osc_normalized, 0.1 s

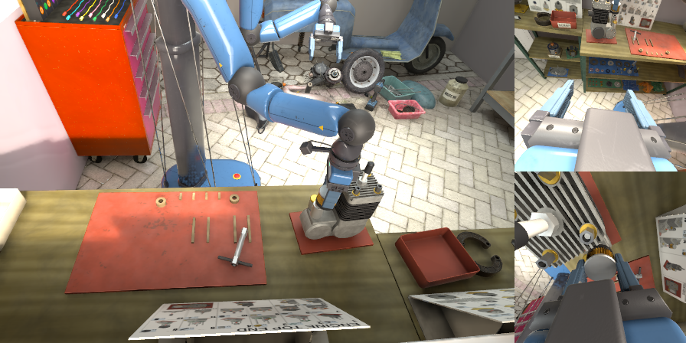R 609 -387 196, -1 0 -100, 28 -96 0, 53. L 408 190 277, 33 -77 -54, -92 -39 0, 94. Base. Camera 612 -946 803, -24 65 -72, 90 43 8

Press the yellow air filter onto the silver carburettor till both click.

[0.000, 0.001, -0.003, 0.000, 0.000, 0.000, 0.08, 0.000, 0.000, 0.000, 0.000, 0.000, 0.000, -1.00, 0.000, 0.000, 0.000]
